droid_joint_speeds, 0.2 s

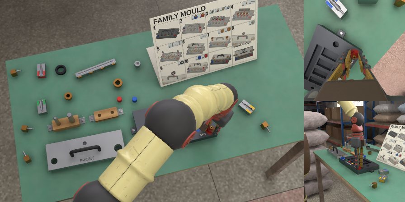R joints 75 37 29 77 0 37 0, 194 -618 56, -1 0 -100, -96 -27 0, 23. Torso joints 284. Base. Camera -99 -149 1433, 33 -23 -91, -56 -83 1

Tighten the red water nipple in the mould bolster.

[0.01, 0.00, 0.01, -0.01, 0.00, 0.02, 2.18, 0.89, 0.000, 0.000, 0.000, 0.00]
